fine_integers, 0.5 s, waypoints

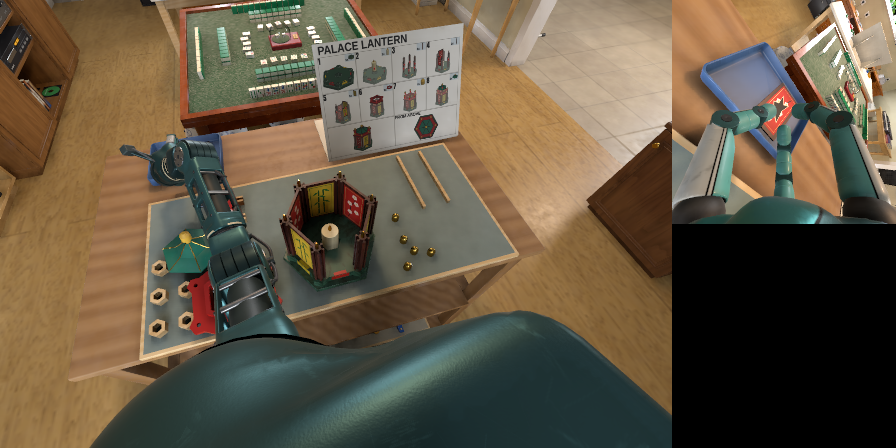R 798 -68 94, 84 -21 -50, -6 -95 31, 23, tips 0 -20 153, 17 10 153, -17 10 152. Base. Head -37 57. Camera 86 -42 669, 43 -33 -84, -60 -80 0
79817,-6763,9380,24813,1450,13698,2261,0,-1954,15260,1699,981,15284,-1703,983,15248,0,0,0,-6438,9960

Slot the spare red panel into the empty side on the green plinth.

79805,-6745,22269,24814,1446,13700,2228,0,-1978,15292,1728,1024,15302,-1707,943,15249,0,1,-1,-6436,9958
